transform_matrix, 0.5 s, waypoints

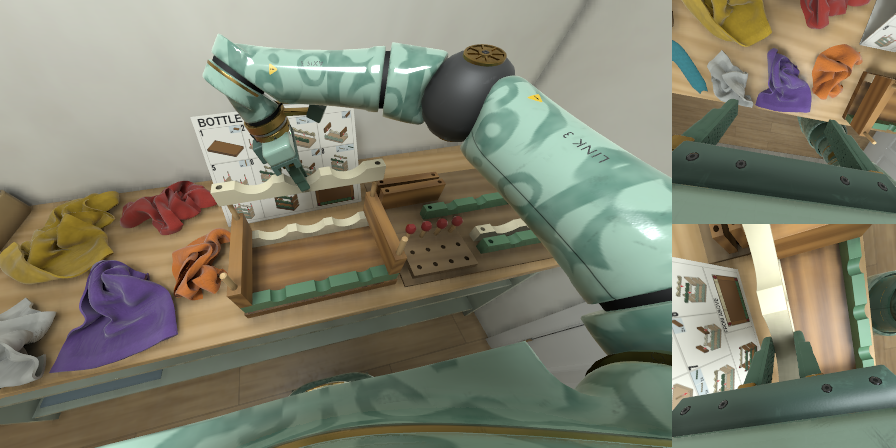R 509 -15 225, 1 -30 -95, -100 -3 0, 26. L 450 458 370, 0 0 -100, 0 -100 0, 110. Base. Camera 139 -14 546, 59 -12 -80, -20 -98 0
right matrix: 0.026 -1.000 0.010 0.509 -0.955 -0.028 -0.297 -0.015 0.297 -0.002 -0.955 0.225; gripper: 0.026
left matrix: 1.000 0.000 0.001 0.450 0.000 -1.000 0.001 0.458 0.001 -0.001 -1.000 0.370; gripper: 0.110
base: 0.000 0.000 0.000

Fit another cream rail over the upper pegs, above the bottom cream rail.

right matrix: 0.027 -1.000 0.010 0.508 -0.955 -0.028 -0.297 -0.017 0.297 -0.002 -0.955 0.207; gripper: 0.000
left matrix: 1.000 0.001 -0.001 0.450 0.001 -1.000 0.000 0.458 -0.001 0.000 -1.000 0.371
